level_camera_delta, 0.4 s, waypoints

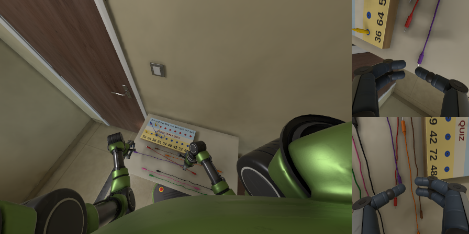R 70 889 193, -15 97 21, 32 -15 93, 17, tips 0 -18 130, 12 16 131, -12 17 131. L -338 911 283, 15 92 35, -8 37 -93, 17, tips 0 17 129, 12 -17 131, -12 -17 131. Base. Camera 984, 0 84 54, 100 0 0

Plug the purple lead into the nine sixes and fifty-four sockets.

R515555470491500478501t500501500i500500500m500500500 L494533496476521519501t500500500i500500500m500500500 B500500500
